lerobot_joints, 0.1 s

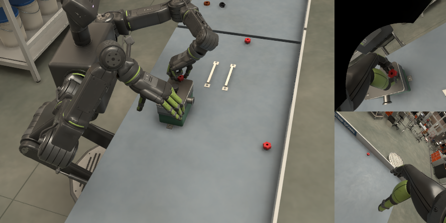R joints 138 69 -84 102 -83 106 -146, 379 -357 355, 0 0 -100, 100 0 0, 96, tips 15 -12 123, 21 106 124, 4 106 125, -13 107 122, -28 104 102. L joints 100 15 -87 82 134 -110 -105, 376 39 136, 0 1 -100, 100 -1 0, 20, tips 24 -31 123, 23 -68 126, 4 -64 124, -10 -43 56, -22 -41 51. Torso joints 283. Base. Camera 565 -1063 1092, -16 68 -72, 98 16 -7
{"right_j1.pos": 138.0, "right_j2.pos": 69.3, "right_j3.pos": -83.6, "right_j4.pos": 101.8, "right_j5.pos": -82.6, "right_j6.pos": 105.6, "right_j7.pos": -146.3, "right_grip.pos": 100, "right_thumb_x.pos": 14.9, "right_thumb_y.pos": -12.0, "right_thumb_z.pos": 123.1, "right_index_x.pos": 21.1, "right_index_y.pos": 105.6, "right_index_z.pos": 124.2, "right_middle_x.pos": 3.9, "right_middle_y.pos": 106.3, "right_middle_z.pos": 125.3, "right_ring_x.pos": -12.5, "right_ring_y.pos": 106.7, "right_ring_z.pos": 121.6, "right_little_x.pos": -28.1, "right_little_y.pos": 104.3, "right_little_z.pos": 102.2, "left_j1.pos": 100.0, "left_j2.pos": 15.3, "left_j3.pos": -87.5, "left_j4.pos": 81.5, "left_j5.pos": 134.4, "left_j6.pos": -109.5, "left_j7.pos": -105.2, "left_grip.pos": 21, "left_thumb_x.pos": 23.7, "left_thumb_y.pos": -30.8, "left_thumb_z.pos": 123.4, "left_index_x.pos": 23.2, "left_index_y.pos": -67.7, "left_index_z.pos": 125.7, "left_middle_x.pos": 4.4, "left_middle_y.pos": -64.1, "left_middle_z.pos": 124.3, "left_ring_x.pos": -10.0, "left_ring_y.pos": -43.2, "left_ring_z.pos": 55.7, "left_little_x.pos": -21.8, "left_little_y.pos": -41.4, "left_little_z.pos": 51.3, "t1.pos": 283.4, "forward.pos": 0.0, "left.pos": 0.0, "turn_left.pos": 0.0}

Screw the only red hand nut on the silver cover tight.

{"right_j1.pos": 138.0, "right_j2.pos": 69.1, "right_j3.pos": -83.6, "right_j4.pos": 101.8, "right_j5.pos": -82.5, "right_j6.pos": 105.6, "right_j7.pos": -146.1, "right_grip.pos": 100, "right_thumb_x.pos": 14.9, "right_thumb_y.pos": -12.0, "right_thumb_z.pos": 123.1, "right_index_x.pos": 21.1, "right_index_y.pos": 105.6, "right_index_z.pos": 124.3, "right_middle_x.pos": 3.9, "right_middle_y.pos": 106.3, "right_middle_z.pos": 125.3, "right_ring_x.pos": -12.6, "right_ring_y.pos": 106.7, "right_ring_z.pos": 121.6, "right_little_x.pos": -28.2, "right_little_y.pos": 104.3, "right_little_z.pos": 102.2, "left_j1.pos": 105.5, "left_j2.pos": 10.0, "left_j3.pos": -94.7, "left_j4.pos": 80.0, "left_j5.pos": 134.1, "left_j6.pos": -115.0, "left_j7.pos": -125.3, "left_grip.pos": 5, "left_thumb_x.pos": 13.7, "left_thumb_y.pos": -58.8, "left_thumb_z.pos": 111.4, "left_index_x.pos": 21.1, "left_index_y.pos": -48.3, "left_index_z.pos": 119.4, "left_middle_x.pos": 5.4, "left_middle_y.pos": -53.1, "left_middle_z.pos": 119.3, "left_ring_x.pos": -10.2, "left_ring_y.pos": -43.5, "left_ring_z.pos": 55.4, "left_little_x.pos": -21.4, "left_little_y.pos": -41.3, "left_little_z.pos": 51.4, "t1.pos": 283.0, "forward.pos": 0.0, "left.pos": 0.0, "turn_left.pos": 0.0}
